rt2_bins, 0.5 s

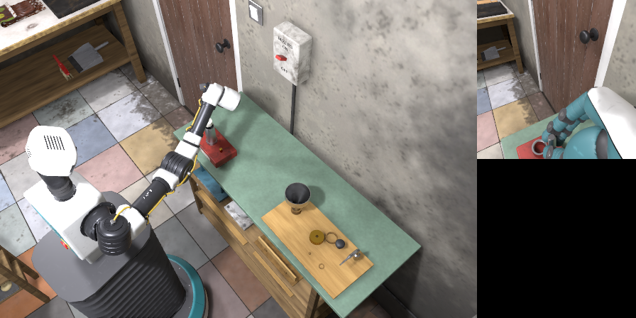R 654 61 282, -34 48 -81, 83 56 -2, 2, tips 15 37 125, 24 52 126, 6 56 126, -10 43 56, -22 42 51. Base. Camera -76 -873 1496, 40 43 -81, 66 -75 -7

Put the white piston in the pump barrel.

0 128 128 127 126 130 128 255 128 128 128 128 128 128 128 128 128 128 128 128 128 128 128 128 128 128
